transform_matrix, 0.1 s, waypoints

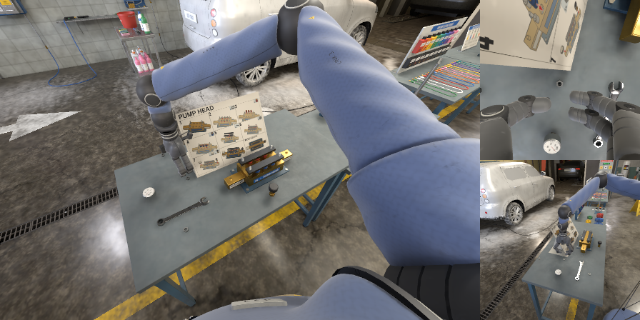R 714 87 86, -1 0 -100, -92 -40 1, 28, tips 0 -26 158, 15 24 160, -15 25 160. Base. Head -15 46. Camera 136 -22 696, 67 -18 -72, -26 -97 0
matrix: 0.397 -0.918 -0.011 0.714 -0.918 -0.397 -0.004 0.087 -0.001 0.012 -1.000 0.086; gripper: 0.028; thumb: 0.000 -0.026 0.158; index: 0.015 0.024 0.160; middle: -0.015 0.025 0.160
base: 0.000 0.000 0.000
head: -0.261 0.805

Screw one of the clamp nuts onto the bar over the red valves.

matrix: 0.397 -0.918 -0.005 0.714 -0.918 -0.397 0.003 0.091 -0.005 0.003 -1.000 0.062; gripper: 0.027; thumb: 0.000 -0.025 0.157
base: 0.000 0.000 0.001
head: -0.267 0.794
